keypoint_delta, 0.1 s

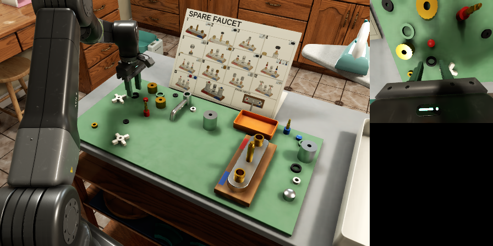R -188 673 950, -1 100 0, -48 0 -87, 42. Base. Camera 715, 0 66 75, 100 0 0

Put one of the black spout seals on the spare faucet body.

R500510499 B500500500
